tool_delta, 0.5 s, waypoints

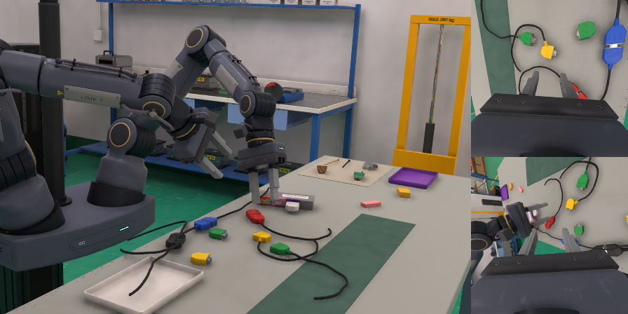R -19 297 1190, 56 67 48, -28 70 -66, 50. L 86 399 1276, 11 90 -42, -76 34 55, 43. Camera 480, 1 23 97, 100 -4 0

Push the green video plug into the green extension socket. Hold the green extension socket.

R465547564447514471500 L545442544472495602500
